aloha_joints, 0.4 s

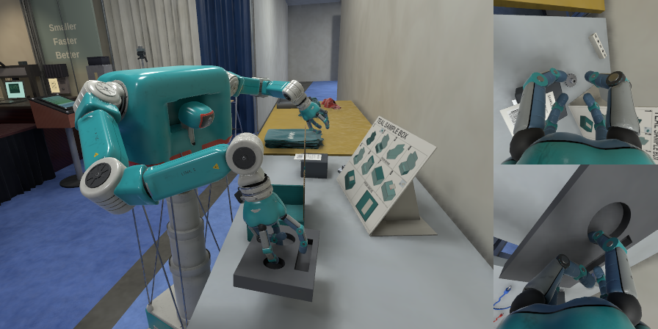R joints 51 37 -30 80 52 -93 11, 585 -272 936, 24 8 -97, 90 35 25, 16, tips 0 23 85, 33 0 127, 0 53 123, -21 0 124. L joints -22 79 17 134 40 -86 -83, 339 553 996, 45 47 -76, 32 71 63, 40, tips 0 27 123, 27 0 123, 0 -27 123, -26 0 123. Torso joints 484. Base. Camera 865 -736 1319, -56 76 -34, 81 58 -5
[-0.387, 1.381, 0.288, 2.345, 0.691, -1.495, -1.455, 0.32, 0.000, 0.027, 0.123, 0.027, 0.000, 0.123, 0.000, -0.027, 0.123, -0.026, 0.000, 0.123, 0.888, 0.652, -0.520, 1.391, 0.913, -1.626, 0.184, 0.13, 0.000, 0.023, 0.085, 0.033, 0.000, 0.127, 0.000, 0.053, 0.123, -0.021, 0.000, 0.124, 0.484, 0.000, 0.000, 0.000]

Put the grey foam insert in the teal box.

[-0.388, 1.381, 0.291, 2.346, 0.692, -1.497, -1.455, 0.32, 0.000, 0.027, 0.123, 0.026, 0.000, 0.123, 0.000, -0.026, 0.123, -0.026, 0.000, 0.123, 0.792, 0.708, -0.485, 1.574, 0.941, -1.660, 0.234, 0.13, 0.000, 0.023, 0.084, 0.020, 0.000, 0.124, 0.000, 0.054, 0.123, -0.009, 0.000, 0.119, 0.484, -0.003, 0.001, -0.010]
